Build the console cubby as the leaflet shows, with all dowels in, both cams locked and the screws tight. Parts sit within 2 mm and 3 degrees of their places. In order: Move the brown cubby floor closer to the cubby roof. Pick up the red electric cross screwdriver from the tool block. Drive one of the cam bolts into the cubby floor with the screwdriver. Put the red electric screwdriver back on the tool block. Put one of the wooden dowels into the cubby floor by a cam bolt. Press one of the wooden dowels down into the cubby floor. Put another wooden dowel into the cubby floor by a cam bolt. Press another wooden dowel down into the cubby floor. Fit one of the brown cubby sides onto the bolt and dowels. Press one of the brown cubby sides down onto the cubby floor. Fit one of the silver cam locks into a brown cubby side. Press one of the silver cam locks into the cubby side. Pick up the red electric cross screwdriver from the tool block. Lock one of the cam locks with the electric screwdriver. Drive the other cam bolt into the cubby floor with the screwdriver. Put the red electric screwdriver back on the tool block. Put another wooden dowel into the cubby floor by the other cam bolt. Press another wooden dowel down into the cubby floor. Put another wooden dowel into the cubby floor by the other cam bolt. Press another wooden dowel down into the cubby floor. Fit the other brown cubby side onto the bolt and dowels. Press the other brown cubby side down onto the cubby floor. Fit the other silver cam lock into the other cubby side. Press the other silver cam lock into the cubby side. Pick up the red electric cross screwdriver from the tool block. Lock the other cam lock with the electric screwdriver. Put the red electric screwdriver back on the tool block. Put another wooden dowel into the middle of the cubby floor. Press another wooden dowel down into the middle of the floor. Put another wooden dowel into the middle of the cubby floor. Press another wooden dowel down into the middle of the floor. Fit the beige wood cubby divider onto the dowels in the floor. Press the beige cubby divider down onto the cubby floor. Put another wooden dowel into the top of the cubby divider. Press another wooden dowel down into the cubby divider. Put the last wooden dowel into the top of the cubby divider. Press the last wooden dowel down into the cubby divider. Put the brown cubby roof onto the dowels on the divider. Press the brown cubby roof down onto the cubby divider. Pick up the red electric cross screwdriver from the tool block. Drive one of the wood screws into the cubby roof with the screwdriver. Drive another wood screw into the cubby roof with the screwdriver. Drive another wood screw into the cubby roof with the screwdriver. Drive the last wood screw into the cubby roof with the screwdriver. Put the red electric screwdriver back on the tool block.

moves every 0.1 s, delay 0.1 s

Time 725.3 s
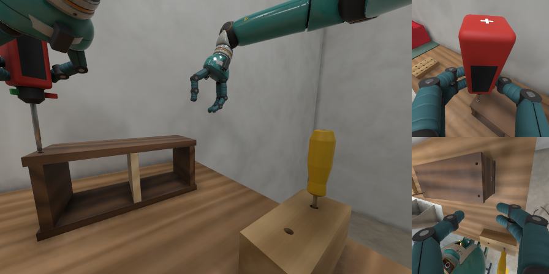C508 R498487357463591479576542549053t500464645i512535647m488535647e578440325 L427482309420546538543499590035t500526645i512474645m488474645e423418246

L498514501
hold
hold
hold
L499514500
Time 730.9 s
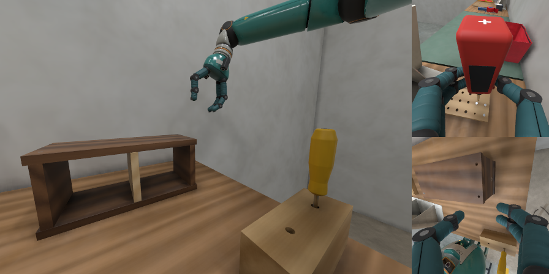C508 R498487357463591479576542549053t500464645i512535647m488535647e579440325 L331502263435547441432498574035t500526645i512474646m488474646e388445231

L500510500
L501508500
L501507501
hold
hold
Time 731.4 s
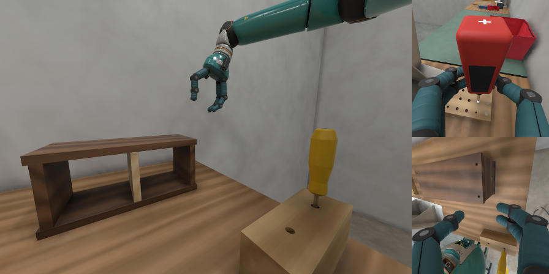C508 R498487357463591479576542549053t500464645i512535647m488535647e579440325 L331508263435547441432499574035t500526645i512474646m488474646e388448232

hold
L500501499
L500503499
L500504499
L500504500
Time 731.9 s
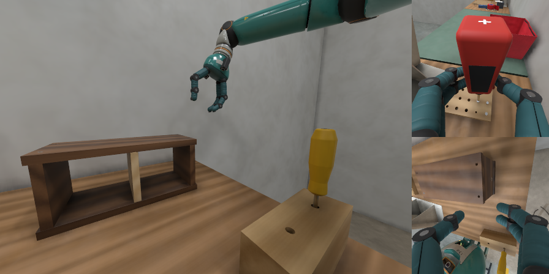C508 R498487357463591479576542549053t500464645i512535647m488535647e579440325 L331509262435547441432499574035t500526645i512474646m488474646e388448232

L500504500
L500503500
hold
hold
L500502500500500499500
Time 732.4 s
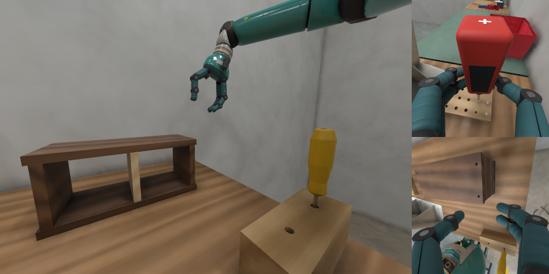C508 R498487357463591479576542549053t500464645i512535647m488535647e578440325 L330510262435547441432499573035t500526645i512474646m488474646e387449233

hold
L500498500
L500494499
L500488499t500465484i500530488m500531488
L501484500
